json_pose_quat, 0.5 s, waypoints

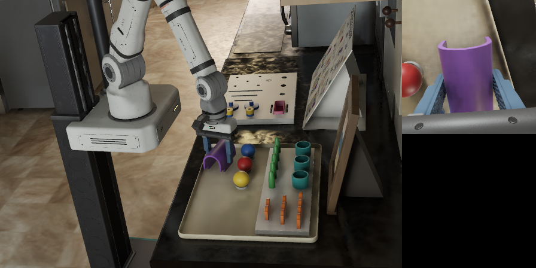R 417 -225 36, 0 -1 -100, -98 21 0, 56. Base. Camera 871 -1664 939, -29 83 -48, 96 27 -11
{"arm": {"position": [0.417, -0.225, 0.036], "rotation": [0.002, 0.630, -0.777, 0.002], "gripper": 0.056}, "base": [0.000, 0.000, 0.000]}

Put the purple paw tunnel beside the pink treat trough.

{"arm": {"position": [0.414, -0.226, 0.046], "rotation": [0.002, 0.627, -0.779, 0.001], "gripper": 0.046}}
